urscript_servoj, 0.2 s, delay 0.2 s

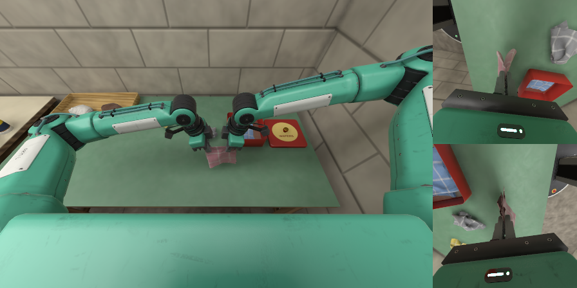R joints 100 30 -110 121 89 -64 0, 451 -47 178, 1 16 -99, -100 0 -1, 3. L joints 71 34 -79 121 78 -81 -5, 450 34 177, 0 -29 -96, 100 0 0, 3. Torso joints 681. Base. Head 0 54. Camera 128 1 661, 58 0 -81, 0 -100 0
servoj([1.7397, 0.5266, -1.9165, 2.1129, 1.5483, -1.1088, -0.0047]) # right
rq_move(248) # right
servoj([1.2307, 0.5959, -1.3784, 2.1196, 1.3564, -1.4149, -0.0929]) # left
rq_move(248) # left
set_torso([0.681])
set_base([0.000, 0.000, 0.0000])
set_head([0.0023, 0.9485])

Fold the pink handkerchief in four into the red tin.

servoj([1.7572, 0.5472, -1.9358, 2.1240, 1.5562, -1.0979, -0.0192]) # right
rq_move(253) # right
servoj([1.2330, 0.5731, -1.3812, 2.1092, 1.3519, -1.4189, -0.0805]) # left
rq_move(255) # left
set_torso([0.680])
set_base([0.000, 0.009, 0.0000])
